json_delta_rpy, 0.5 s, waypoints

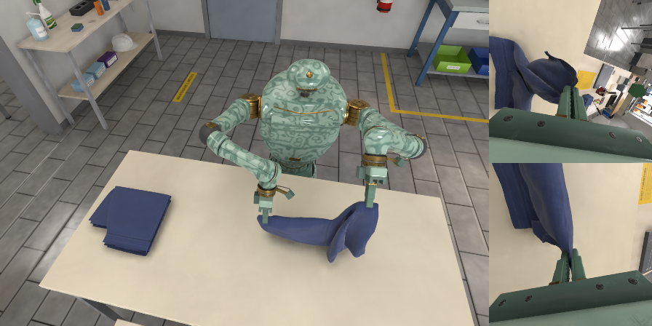R 633 -120 146, 34 1 -94, 94 1 34, 6. L 651 200 339, 64 2 -77, 77 0 64, 3. Base. Camera 1198 -98 1106, -65 -11 -75, -13 99 -3

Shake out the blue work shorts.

{"right": {"position": {"x": 3.1, "y": -1.2, "z": -1.7}, "rotation": {"roll": -0.4, "pitch": 0.1, "yaw": 0.0}, "grip": 0.04}, "left": {"position": {"x": 3.5, "y": -1.0, "z": -2.9}, "rotation": {"roll": 0.0, "pitch": -0.1, "yaw": 0.0}, "grip": 0.00}}
